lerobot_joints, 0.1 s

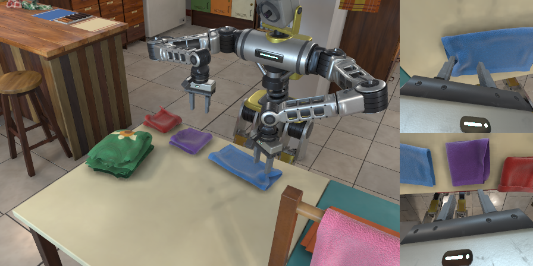R joints 80 51 -74 130 -90 100 67, 330 -168 983, 1 0 -100, 20 -98 0, 52. L joints 98 41 -112 110 -89 71 42, 405 152 899, -1 -2 -100, -43 -90 2, 52. Torso joints 416. Base. Camera 1286 509 1659, -68 -48 -56, -58 81 1
{"right_j1.pos": 79.6, "right_j2.pos": 51.0, "right_j3.pos": -73.7, "right_j4.pos": 129.9, "right_j5.pos": -90.2, "right_j6.pos": 100.3, "right_j7.pos": 66.6, "right_grip.pos": 47, "left_j1.pos": 98.1, "left_j2.pos": 41.1, "left_j3.pos": -112.1, "left_j4.pos": 110.1, "left_j5.pos": -88.9, "left_j6.pos": 71.2, "left_j7.pos": 41.8, "left_grip.pos": 47, "t1.pos": 416.0, "forward.pos": 0.0, "left.pos": 0.0, "turn_left.pos": 0.0}

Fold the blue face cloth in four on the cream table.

{"right_j1.pos": 78.6, "right_j2.pos": 60.5, "right_j3.pos": -71.8, "right_j4.pos": 131.7, "right_j5.pos": -88.8, "right_j6.pos": 100.0, "right_j7.pos": 61.1, "right_grip.pos": 47, "left_j1.pos": 98.4, "left_j2.pos": 43.2, "left_j3.pos": -111.8, "left_j4.pos": 110.9, "left_j5.pos": -88.4, "left_j6.pos": 71.1, "left_j7.pos": 44.6, "left_grip.pos": 47, "t1.pos": 416.0, "forward.pos": 0.2, "left.pos": 0.0, "turn_left.pos": 0.0}
